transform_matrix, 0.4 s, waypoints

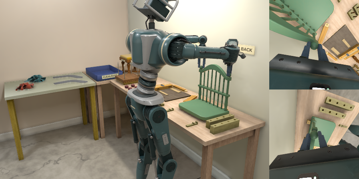R 565 -143 318, -2 0 -100, -89 -45 2, 26. L 564 134 320, 0 1 -100, -47 88 0, 26. Base. Camera -763 -1311 765, 43 85 -31, 89 -46 -3
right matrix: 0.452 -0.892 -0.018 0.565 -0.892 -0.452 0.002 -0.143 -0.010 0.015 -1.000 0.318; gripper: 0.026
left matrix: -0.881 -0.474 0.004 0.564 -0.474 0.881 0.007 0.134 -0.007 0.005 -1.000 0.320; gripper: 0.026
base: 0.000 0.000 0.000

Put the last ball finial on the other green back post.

right matrix: -0.402 -0.916 -0.017 0.565 -0.916 0.402 0.005 -0.143 0.002 0.018 -1.000 0.317; gripper: 0.001
left matrix: -0.925 0.379 0.016 0.564 0.379 0.925 -0.007 0.135 -0.017 -0.001 -1.000 0.319; gripper: 0.001
